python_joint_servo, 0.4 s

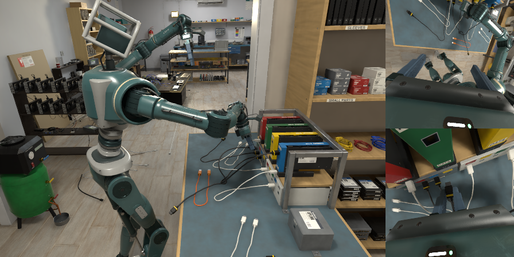R joints 72 53 -82 91 55 -80 83, 552 -353 949, 30 -26 -92, -66 -75 -1, 17. L joints 115 19 -75 70 -55 99 -153, 453 10 1330, -9 -43 -90, -59 -71 40, 110. Torso joints 461. Base. Camera -287 -1109 1514, 51 77 -39, 83 -56 -3
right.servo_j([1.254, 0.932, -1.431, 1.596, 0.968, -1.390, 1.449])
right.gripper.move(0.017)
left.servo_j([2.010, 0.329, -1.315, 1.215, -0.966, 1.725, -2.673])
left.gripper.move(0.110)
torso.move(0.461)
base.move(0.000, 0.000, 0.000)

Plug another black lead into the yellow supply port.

right.servo_j([1.133, 0.899, -1.521, 1.516, 0.756, -1.150, 1.470])
right.gripper.move(0.000)
left.servo_j([2.007, 0.332, -1.315, 1.221, -0.967, 1.722, -2.672])
torso.move(0.462)
